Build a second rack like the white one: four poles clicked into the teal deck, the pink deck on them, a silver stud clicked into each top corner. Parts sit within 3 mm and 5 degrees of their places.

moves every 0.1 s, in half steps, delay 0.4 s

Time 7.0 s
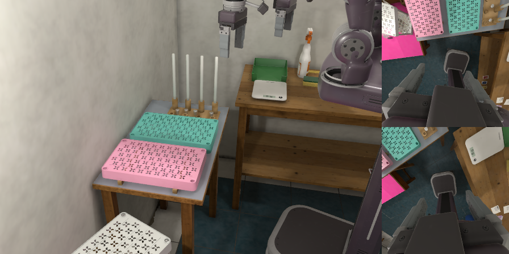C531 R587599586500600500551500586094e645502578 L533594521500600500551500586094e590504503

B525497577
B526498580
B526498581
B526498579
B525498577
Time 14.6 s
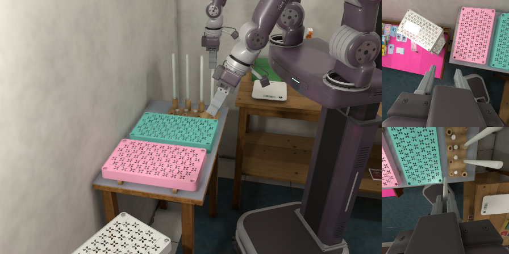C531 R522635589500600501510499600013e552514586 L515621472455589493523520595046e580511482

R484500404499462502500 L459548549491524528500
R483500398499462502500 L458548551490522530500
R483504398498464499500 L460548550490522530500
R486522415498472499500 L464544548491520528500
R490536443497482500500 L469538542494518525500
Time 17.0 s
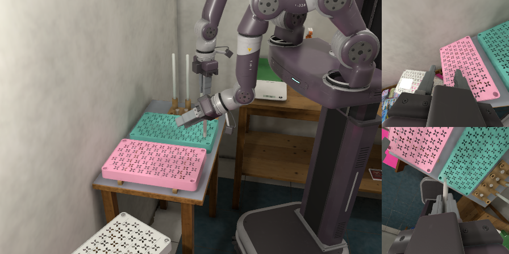C531 R513641544500600500452500587013e544523558 L491647500416553507541555573046e552549494

R507516490
R503522500
R502530501
R502536501
R503532500
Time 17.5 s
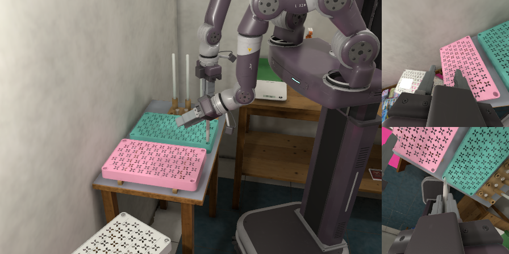C531 R516644538500600500452500587013e544525554 L491647499416553507541555573046e552549494

R501522498
R503510500
hold
hold
hold
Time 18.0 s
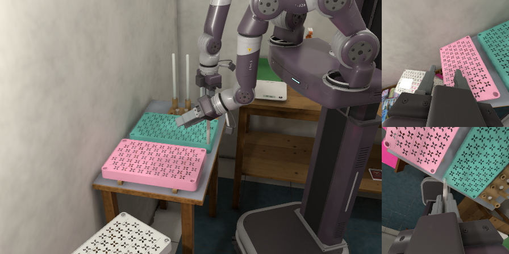C531 R516652538500600500452500587013e540530552 L491647500416553507541555573046e552549494

R502514501
R502522501
R502524501
hold
hold
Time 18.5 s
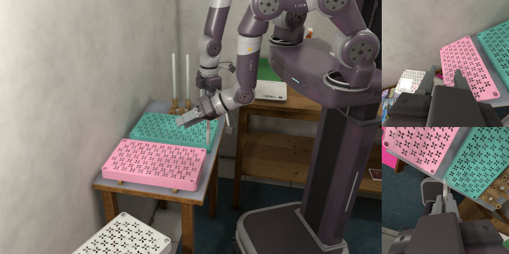C531 R517653538500600500452500587013e540531551 L491647500416553507541555573046e552549494

R502508501
R502494501
R502492501
hold
R504494501
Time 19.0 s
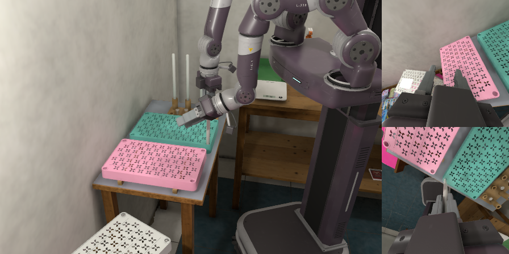C531 R517653538500600500451500587013e539532551 L492647500415553507541555573046e552549494

hold
hold
hold
R500502500
R502504501
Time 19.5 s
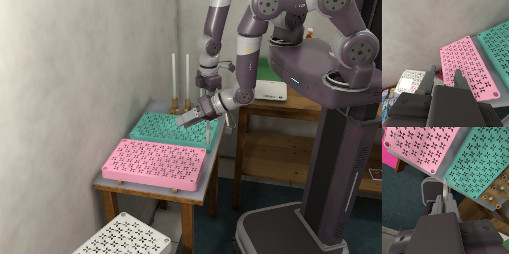C531 R517652538501600500452501587013e540531552 L491647500416553507541555573046e552549494

hold
hold
hold
R502498501500500500538
hold
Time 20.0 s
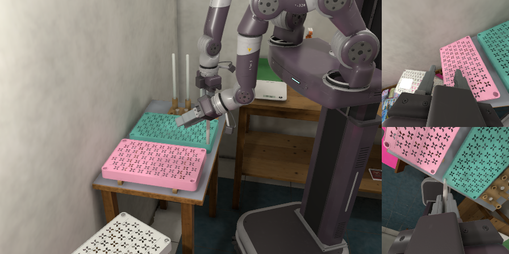C531 R516653538500600500452500587013e540531551 L491647500416553507541555573046e552549494

hold
hold
R503482500
R503452500
R502422501
R502400501
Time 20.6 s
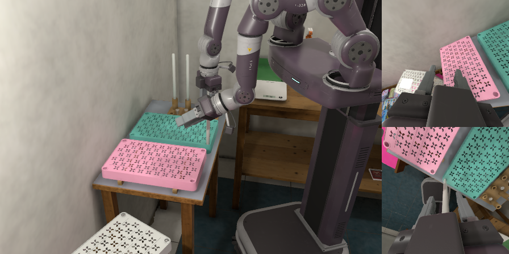C531 R516653538500600500452500587051e540531552 L491647500416553507541555573046e552549494

R501400516500504500500
R501418543501512498500
R498446570501524498500
R495476594501532498500
R495494608500536500500
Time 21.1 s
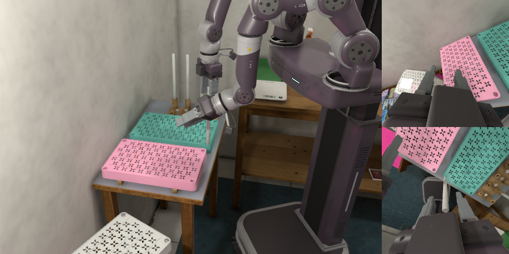C531 R516638538500600499451500587051e548521556 L491647500416553507541555573046e552549494

R495500611502538501500
R498500608503540500500
R499500606503540500500
R498500603503538500500
R497500605503538500500
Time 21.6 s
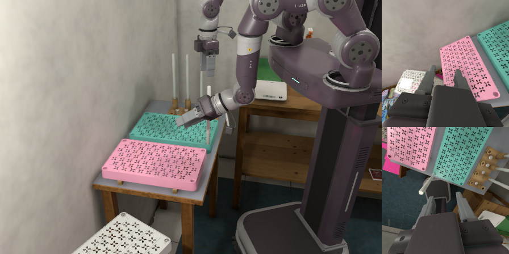C531 R515626557500600499472501596051e554512569 L491647500416553507541555573046e552549494

R496500606503538500500
R496500609503540500500
R498500610503540500500
R497500612503536500500
R498506600503532500500
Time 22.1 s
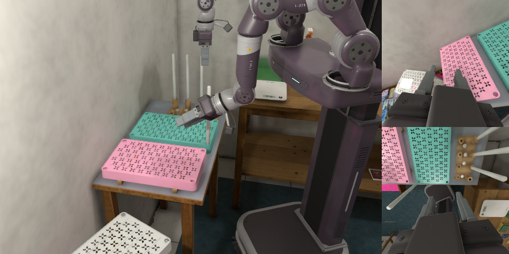C531 R514626585500600499507501600051e554512583 L491647500416553507541555573046e552549494

R498516583504526501500
R500518554503516502500
R502510524
hold
hold
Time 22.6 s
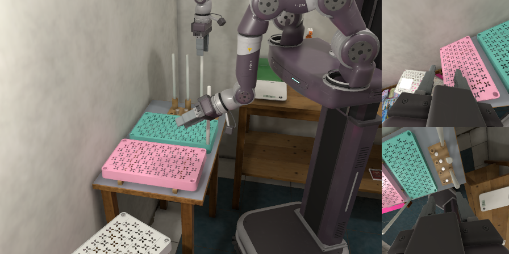C531 R512627613500600499539501592051e552515597 L491647500416553507541555573046e552549494

hold
hold
R500524500
R501552498
R501572498
